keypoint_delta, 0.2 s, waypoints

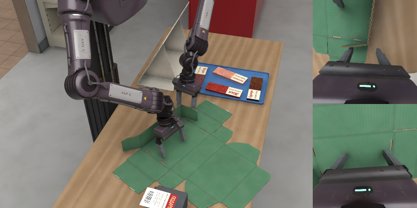R 12 1151 1039, 19 97 -18, -70 0 -72, 110. L 75 1117 1244, -7 95 -29, -73 15 66, 70. Base. Camera 1168, -3 66 75, 100 5 0

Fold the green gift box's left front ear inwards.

R500506500503501503497501497 L476500459528494474473505524 B500500500
